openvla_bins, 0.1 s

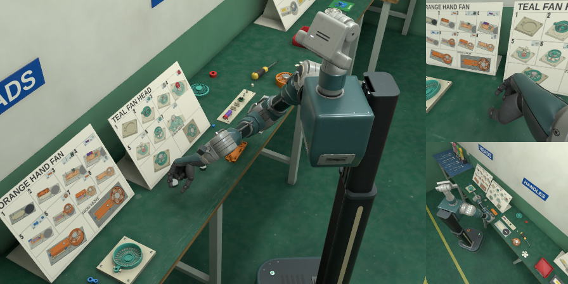R -121 151 1736, -32 93 16, -83 -36 42, 19, tips 15 23 124, 16 71 125, 6 44 74, -10 40 66, -21 39 60. Base. Camera 1337, 0 -75 -66

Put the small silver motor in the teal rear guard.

137 119 138 131 140 135 58 128 128 128 128 128 128 128 128 128 128 128 128 128 128 128 128 128 128
